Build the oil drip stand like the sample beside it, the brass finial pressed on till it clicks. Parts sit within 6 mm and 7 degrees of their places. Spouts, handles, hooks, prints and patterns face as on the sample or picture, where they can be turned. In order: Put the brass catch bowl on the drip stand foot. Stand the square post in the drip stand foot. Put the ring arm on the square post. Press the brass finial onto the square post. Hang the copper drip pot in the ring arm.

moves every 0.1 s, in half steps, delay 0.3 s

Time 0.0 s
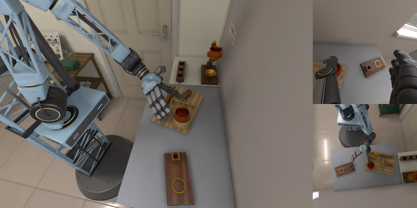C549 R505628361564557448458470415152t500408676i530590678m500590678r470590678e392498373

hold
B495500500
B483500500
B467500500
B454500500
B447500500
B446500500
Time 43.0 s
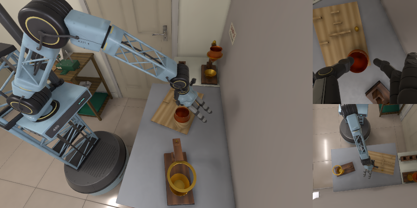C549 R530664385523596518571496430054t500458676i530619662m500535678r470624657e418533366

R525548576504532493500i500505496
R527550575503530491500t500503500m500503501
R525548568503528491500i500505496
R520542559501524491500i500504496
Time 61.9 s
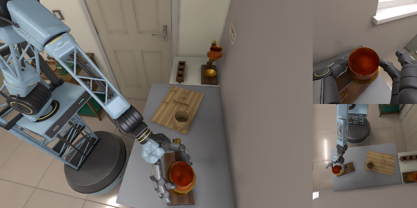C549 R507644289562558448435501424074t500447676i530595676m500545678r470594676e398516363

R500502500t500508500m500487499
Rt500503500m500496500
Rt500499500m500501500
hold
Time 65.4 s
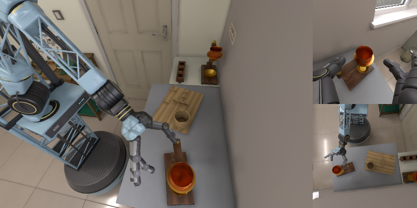C549 R492625301562559448435500424111t500432676i530624657m500566678r470623658e376503377

done
